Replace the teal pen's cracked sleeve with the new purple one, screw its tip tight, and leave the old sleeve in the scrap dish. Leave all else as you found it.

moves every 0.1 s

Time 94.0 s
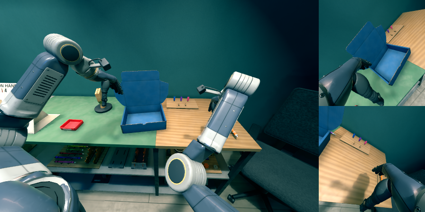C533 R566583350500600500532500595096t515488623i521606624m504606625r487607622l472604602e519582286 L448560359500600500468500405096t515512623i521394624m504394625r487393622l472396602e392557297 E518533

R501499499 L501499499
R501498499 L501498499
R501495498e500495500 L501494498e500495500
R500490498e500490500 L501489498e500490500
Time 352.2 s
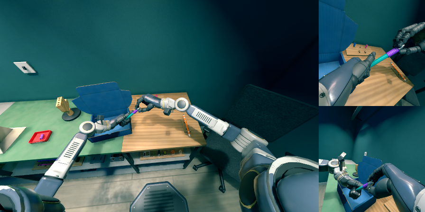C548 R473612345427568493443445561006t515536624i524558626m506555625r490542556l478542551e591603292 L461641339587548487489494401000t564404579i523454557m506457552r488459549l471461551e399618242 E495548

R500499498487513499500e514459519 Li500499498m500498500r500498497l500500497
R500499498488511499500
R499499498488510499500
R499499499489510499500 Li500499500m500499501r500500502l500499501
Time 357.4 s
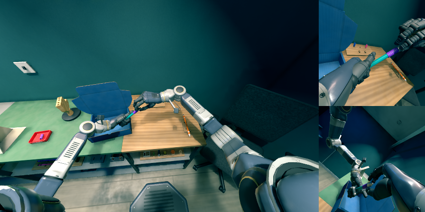C548 R473611345427568493437429470018t515530625i524563625m506564625r490540566l478540559e571607300 L462641339586549487489493401000t564404579i523454556m506457552r487459546l472462548e399618242 E495548

R500499499538465504500
R500499499538466504500e470458532
R500499499538466504500
R501499499538466503500e471459522
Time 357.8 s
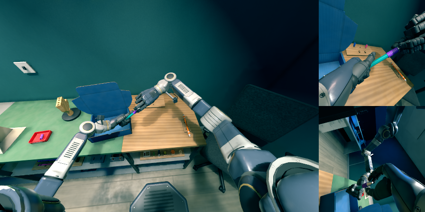C548 R473611345426567493474462411018t515530625i524563625m506564625r490540566l478540559e558591313 L462641338586549487489493401000t564404579i523454556m506457552r487459546l472462548e399618242 E495548

R501500499537466503500
R501499499533470503500
R501499499527475502500
R501499499517485501500
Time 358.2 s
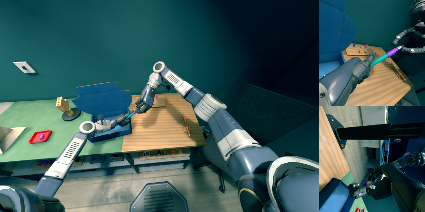C548 R473611345427568493519510402019t515530625i524563625m506564625r490540566l478540559e551580318 L462641338586549487489493401000t564404579i523454556m506457552r487459546l472462548e399618242 E495548

R501499499506494501500
R502499499501499500500
hold
R501500499t500503500i500498500
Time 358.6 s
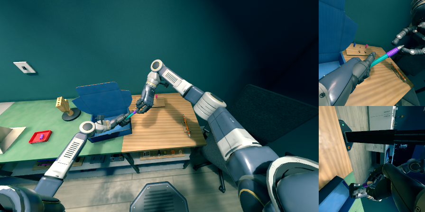C548 R473611345427568493524516404019t515530625i524563625m506564625r490540566l478540559e550579318 L462641338586549487489493401000t564404579i523454556m506457552r487459546l472462548e399618242 E495548

R501500498t500506500i500495500m500496501
R501500498499501500500t500506500i500495500
Rt500506500i500499500m500495500 Li500499500m500499501r500499503l499500502
R501499498499501500500t500506500m500494500 Lr500499502
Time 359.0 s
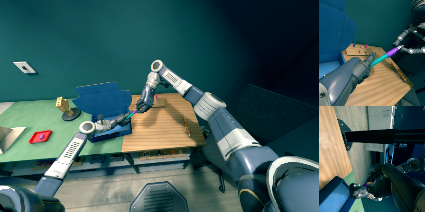C548 R473611345427568493523515404010t515535625i524561626m506560626r490540566l478540559e551579318 L462641339587549487489493401000t564404579i523454556m506457552r487459546l472462548e399618242 E495548

R501499498499501500500t500500499m500494499e502497500
R501499499499501500500m500497499 Li500500501m500499501r500500502l500499501
R501500499493507500500t501509498i499496499 Lt499500500
R501500498484516499500t501515496i499494498m500498498r500500497l501500498 Lm500499501l500499501
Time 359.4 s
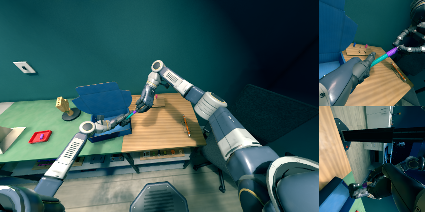C548 R473611345427568493518509402008t515536625i524561626m506556625r490540566l478540559e551579318 L462641338587549487489493401000t564404579i523454558m506457553r488459549l471462551e399618242 E495548

R502500499474524497500t501513497m500499499 Lm500499501r500500502l500499501
R502500499467530497500t502511497i499493498m500498499r500500497l501500497 Lt496498500
R501500499464533497500t504511497m500497499r500500497e523530487 Lt494497499r500499501l500499501
R502500498463534496500t504512496i498492497m500496498l500500498 Lt494497499r500499501
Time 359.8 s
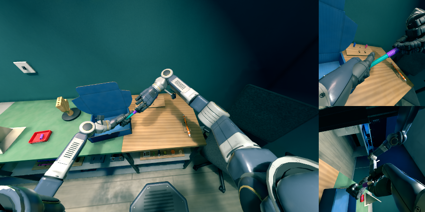C548 R473611345427568493475464410005t513539625i524561626m506556625r490540562l479540556e559590314 L462641338586549487489494401000t560402579i523454558m506457553r488459551l471461552e399618242 E495548

R502500497463534496500t505513495i498491497r500500497l500500498 Lt496498499
R501500498463534496500t505514495m500496498l500500498e530537470 Lt497499499i500498497m500497499r500498495l500500495
R501499498463535496500r500501497l500501498 Ll500500494
R501499498463535497500l500501498e529529466 Lt498500500
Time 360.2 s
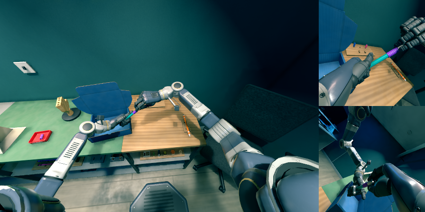C548 R473612345427568493437430467004t513539624i524561626m507555624r490540559l479540554e571606301 L461641338587548487489494401000t555400578i523454556m506456552r488458547l471461549e399618242 E495548

R500499498465534497500 Lt499500500
R500499498466532496500r500501498l500501498
R500498498471527497500e525499486 Lt501500500
R500499498478521498500e524488497 Lt504501501
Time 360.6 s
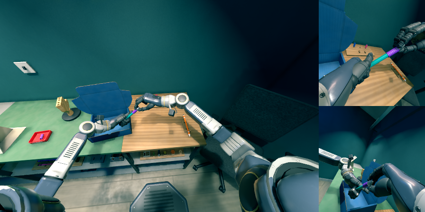C548 R473612345427568493433432530004t513539624i524561626m507555624r490542557l478541552e583611290 L461641339587548488489494401000t554400578i523454556m506457552r488459546l472462548e399618242 E495548

R501499499483516499500t505514495i498490497r499501499 Lt506502502
R501499499485514499500e519476509 Lt508504502
R500499499485515498500 Lt506503501i500499500m499499501r500499502l500499501
R500499499486514498500e516461518
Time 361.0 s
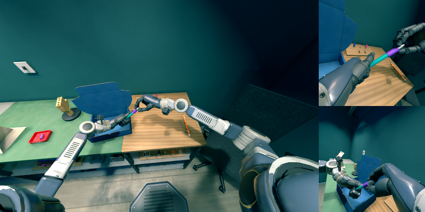C548 R473612345427568493445448565004t514539624i524561626m507555624r490542556l478542551e593599294 L461641339587548487489493401000t561403579i523454556m506457552r488459547l472461548e399618242 E495548

R500498498487511499500e505482509
R500498498487511500500 Li500498499m500497500r499498498l500500498
R500498499488511499500
R500499500488511499500 Li500499500m500499501r500499501l500499501
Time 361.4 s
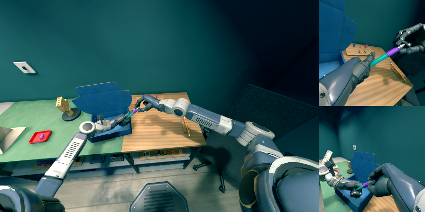C548 R473612345427568493457462582004t514539624i524561626m507555624r490542556l478542551e592599295 L461641339587548487489493401000t563403579i523454556m505457552r487458547l472462549e399618242 E495548

R500499500488512499500t506514495m499498499 Lm500499501l500499501
R500499499483516498500
R500499499473525497500e471517504 Li500499499m500497500r500498498l500500497
R500499500466532496500
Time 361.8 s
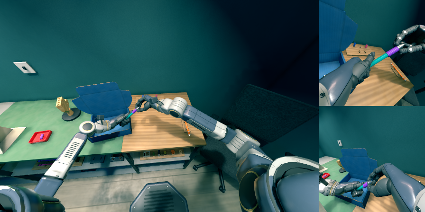C548 R473611345427567492481490598004t514539624i524561626m506555624r490542556l478542551e583608293 L461641339587548487489493401000t563403579i523454557m505457552r488458548l472461550e399618242 E495548

R500499500463535496500e463493526
R500499500462535495500
R500499500463535495500
R500499500463535495500t506514495m500499500e460478525
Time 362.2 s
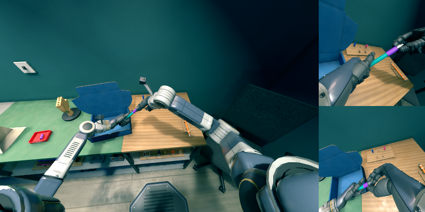C548 R473611345426567494532543584004t514539624i524561626m506555624r490542556l478542551e567604304 L461641339587548487490493401000t562403579i523454557m506456552r488458547l472462548e399618243 E495548

R501499500462534495500
R501498499465531496500
R501499499471526497500
R501499499480518498500
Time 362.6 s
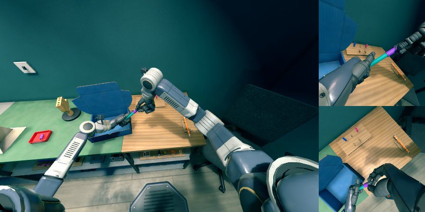C548 R473611345426567494563572530004t514539624i524561626m506555625r490542556l478542551e553597311 L462641339587548487489492401000t563403579i523454557m506456552r488458547l472462548e399618243 E495548

R501499498490508499500 Li500499498
Ri498489496
R501499499
hold
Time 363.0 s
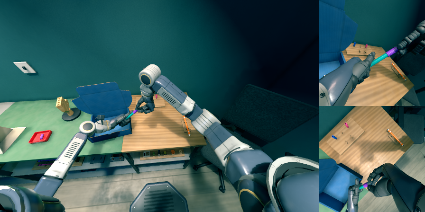C548 R473611345426567493565573519004t514539624i524561626m506555625r490542556l478542551e550596311 L462641339586549487489493401000t563403579i523454557m506456552r488458547l472462548e399618243 E495548

Rt504508498i499494498m500499500
R501500501500499500500t500501500i500499500m500499500
Rt500499500i500501500m500501500
R501499500501499500500t500498500i500503500m500503500
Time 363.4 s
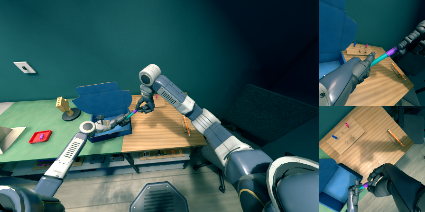C548 R473612345427568493565573520007t513537625i525562626m506556625r490542556l478542551e550596311 L461641339586549487490493401000t563403579i523454557m506456552r488458547l472462548e399618242 E495548

R501499500506495501500t501497500i500504500m500505500e507499501
R502499499514487502500t501493499i500505500m500507500r500499502l500500501
R502500499524478503500t501494500i499501500m501508501r500499504
R502500499532470504500t501496500i499498500m501506501l501498505
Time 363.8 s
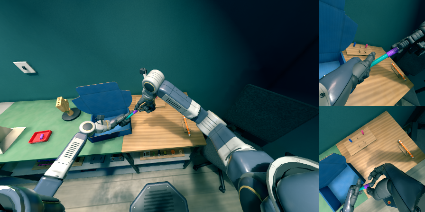C548 R473611346426567493554564554019t514531624i524566626m506564625r490541559l478541552e556598310 L462641338586549487489493401000t564404579i523454556m506456552r488458547l472462548e399618242 E495548

R502500498536466504500m501502500r500499506l501499503e537518484 Lm500498501r499499499
R501500498538465505500m500499500l501497504
R501500498538465505500r500499505l501498503e540521472
R501500498538465505500r500500502
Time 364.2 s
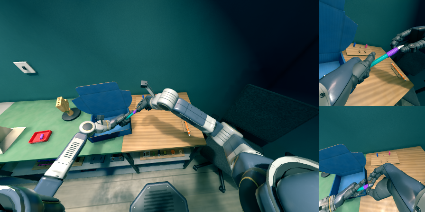C548 R473612345427568492514527595019t514530625i524564626m506564625r490540564l479538557e572606300 L462641339586549487489493401000t564404579i523454556m506457552r487459546l472462548e399618242 E495548

R501500499537466505500r500500502l500500502e535512472
R501500499535468505500
R501500499532471504500
R502500500524478504500l500501501e526476504
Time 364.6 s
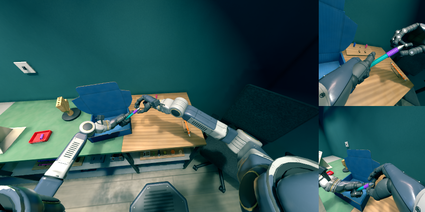C548 R472612345427568492462469587019t514530625i524564626m506564625r490540566l478538559e586607292 L462641339586549487489493401000t564404579i523454556m506457552r487459546l472462548e399618243 E495548

R502500500516485503500
R501500500513488502500
R501500501513488502500
R501499501514488502500e496509496
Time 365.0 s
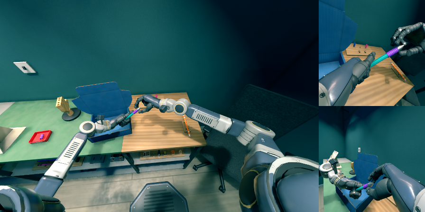C548 R473612346427568493448451570019t514530625i524564626m506564625r490540566l478539560e593597296 L462641339586549487489493401000t564404579i523454556m506457552r487459546l472462548e399618242 E495548

R501499500515487502500e481537483
R500499498518482502500e469546480
R500499498522479502500e464538486
R500500499524479503500e465524496
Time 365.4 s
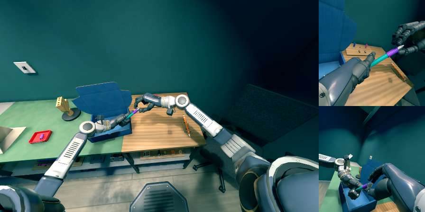C548 R473611346427568492435434537019t514530625i524564626m506564625r490540566l478539560e582613289 L462641339586549487489493401000t564404579i523454556m506457552r487459546l472462548e399618243 E495548

R500501500528474503500
R501501499534469504500
R501499499538466505500
R500499499539465505500
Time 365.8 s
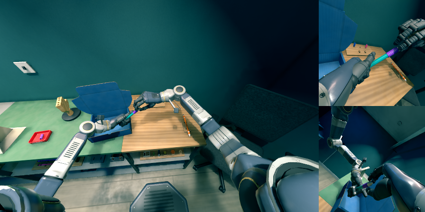C548 R473612346426567493438429468019t514530625i524564626m506564625r490540566l478539560e570610298 L462641339586549487489493401000t564404579i523454556m506457552r487459546l472462548e399618242 E495548

R500498499539464504500
R500499499538465504500e472456535
R500499499533470503500
R501499499527476502500
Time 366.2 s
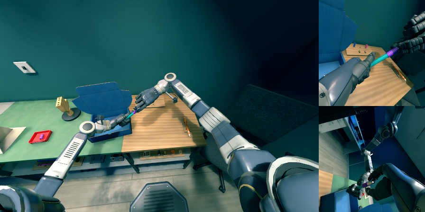C548 R473612346426567493471459413019t514530625i524564626m506564625r490540566l478539560e559594312 L462641338586549487489493401000t564404579i523454556m506457552r487459546l472462548e399618242 E495548

R501499499516485501500
R501499499506494500500
hold
hold
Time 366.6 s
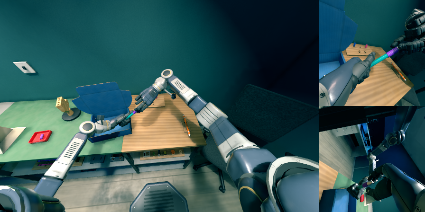C548 R473611346427567492480468407019t514530625i524564626m506564625r490540566l478539560e555590314 L462641338586549487489493401000t564404579i523454556m506457552r487459546l472462548e399618242 E495548

R502500498t501503500i500496500m500498500
R503500496499501499500t501506500i500493500m500495500
hold
Rt500505500i500493499m500495500
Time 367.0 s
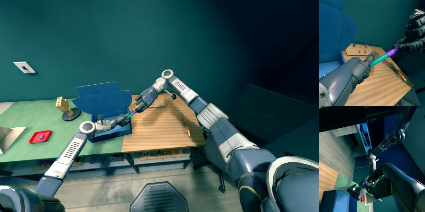C548 R473612345427568492479467408010t515534625i524559626m506559625r490540566l478539560e556591314 L462641338586549487489493401000t564404579i523454556m506457552r487459546l472462548e399618242 E495548

Rt500500499i500498499m500495500
Rt500500499m500497500
Rt501511497i499494498m500497498r500500499l501500499 Li500499500m499499501r500499502l500499501
Rt502520494i498490497m500495496r500500497l501500497
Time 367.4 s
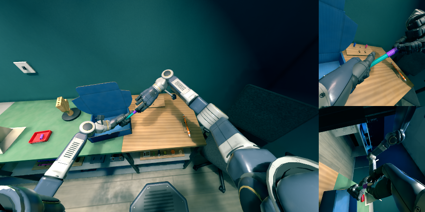C548 R473612345427568492479467408008t515534624i524557625m506557626r490540566l478539560e556591314 L462641338586549487489493401000t564404579i523454556m506457552r487459547l472462548e399618242 E495548

Rm500494496
Rt502517494r500500497l501500497 Li500499500m500499501r500500502l500499501
Rr500500497l501500498
Ri497490496l501500498 Ll500499501
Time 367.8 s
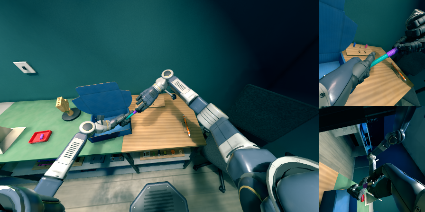C548 R473612345427568492479467408006t515537624i524557626m507557625r490540562l479539556e556591314 L462641338586549487489494401000t564404579i523454557m505457553r488459549l472461550e399618242 E495548

R501499499498501500500r500500497l500500498 Lt498500500r500499501
R502500499490509499500e508506497 Lt496498500l500499501
R502500498481518498500r500501497l500500498 Lt495498500i500499498m500498499r500498496l499500496
R502499498477522497500t504517494m499493497l500501498
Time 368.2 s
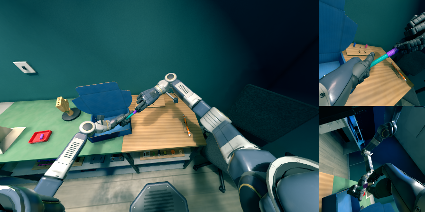C548 R473612345427568492462450422006t514537624i524557626m507558625r490540559l479539553e560594311 L462641338586549487489493401000t560402579i523454557m505456552r488459548l472461549e399618242 E495548

R502499499477522497500t504519493i498489496m499491496r500501498 Lt497499499
R501500499478521498500t504517494i498490496m499493497r500501498l500501499 Lt497499499i500499500m500499501r500500502l500499501
R501500499479520498500t504516494l500501499e518519482 Li500500501
R501499499480519498500r500501499 Li500499499m500498501r500499499l500499499
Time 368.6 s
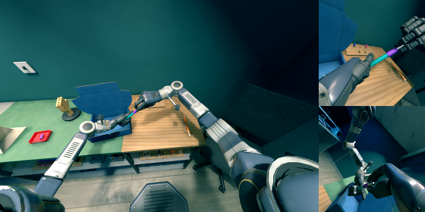C548 R474612345427568492440432458006t514537624i524557626m506557625r490541557l478541552e568604304 L462641339586549487489493401000t556401578i523454557m505457552r488459548l471461549e399618242 E495548

R501499498481519498500t504517494r500501499l500501499
R502499498481518498500t504516494r499502499
R502499499482517498500
R501499499483516498500e512510485
